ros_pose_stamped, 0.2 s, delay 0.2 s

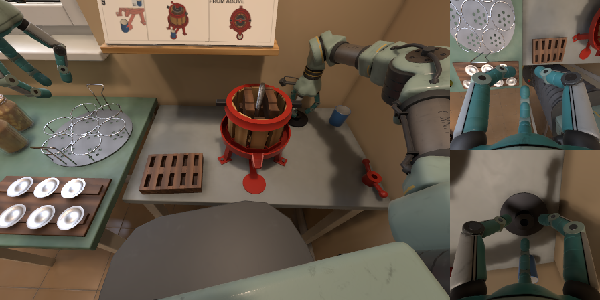R 621 -424 50, 3 -3 -100, 61 -79 4, 53, tips 0 -34 146, 30 17 146, -30 17 147. L 485 258 329, 6 -15 -99, 31 -94 16, 37, tips 0 27 146, 22 -13 146, -23 -13 146. Base. Head -11 51. Camera 101 -15 523, 61 -12 -78, -19 -98 0
right_pose: {position: {x: 0.6214, y: -0.4242, z: 0.0498}, orientation: {x: 0.946, y: 0.324, z: 0.008, w: 0.020}}
right_gripper: {position: 0.0526}
right_thumb: {thumb_x: 0.0000, thumb_y: -0.0341, thumb_z: 0.1465}
right_index: {index_x: 0.0298, index_y: 0.0171, index_z: 0.1465}
right_middle: {middle_x: -0.0297, middle_y: 0.0173, middle_z: 0.1467}
left_pose: {position: {x: 0.4851, y: 0.2581, z: 0.3293}, orientation: {x: 0.984, y: 0.160, z: 0.017, w: 0.080}}
left_gripper: {position: 0.0370}
left_thumb: {thumb_x: 0.0000, thumb_y: 0.0272, thumb_z: 0.1462}
left_index: {index_x: 0.0225, index_y: -0.0135, index_z: 0.1461}
left_middle: {middle_x: -0.0225, middle_y: -0.0131, middle_z: 0.1461}
base: {forward: 0.0000, left: 0.0000, turn_left: 0.000}
head: {pan: -0.195, tilt: 0.891}

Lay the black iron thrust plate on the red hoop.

right_pose: {position: {x: 0.6217, y: -0.4233, z: 0.0391}, orientation: {x: 0.946, y: 0.324, z: 0.011, w: 0.019}}
right_thumb: {thumb_x: 0.0000, thumb_y: -0.0339, thumb_z: 0.1464}
right_index: {index_x: 0.0296, index_y: 0.0168, index_z: 0.1464}
right_middle: {middle_x: -0.0297, middle_y: 0.0174, middle_z: 0.1467}
left_pose: {position: {x: 0.4852, y: 0.2574, z: 0.3291}, orientation: {x: 0.984, y: 0.160, z: 0.017, w: 0.080}}
left_thumb: {thumb_x: 0.0000, thumb_y: 0.0277, thumb_z: 0.1469}
left_index: {index_x: 0.0223, index_y: -0.0131, index_z: 0.1460}
left_middle: {middle_x: -0.0227, middle_y: -0.0131, middle_z: 0.1460}
base: {forward: 0.0001, left: 0.0000, turn_left: 0.000}
